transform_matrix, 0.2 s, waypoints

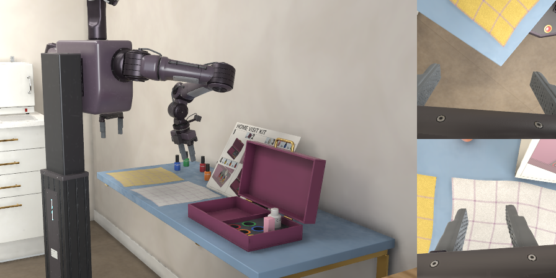R 367 -171 126, 26 -2 -97, -3 -100 1, 46. L 296 270 181, 0 0 -100, -96 -27 0, 110. Base. Camera -1158 -1817 607, 70 70 -18, 71 -71 0
right matrix: 0.965 -0.032 0.259 0.367 -0.030 -0.999 -0.015 -0.171 0.259 0.007 -0.966 0.126; gripper: 0.046
left matrix: 0.266 -0.964 0.003 0.296 -0.964 -0.266 -0.004 0.270 0.005 -0.001 -1.000 0.181; gripper: 0.110
base: 0.000 0.000 0.000

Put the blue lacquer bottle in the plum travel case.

right matrix: 0.965 0.032 0.261 0.393 0.032 -0.999 0.005 -0.122 0.261 0.004 -0.965 0.127
left matrix: 0.265 -0.964 0.002 0.296 -0.964 -0.265 -0.006 0.270 0.006 0.000 -1.000 0.181
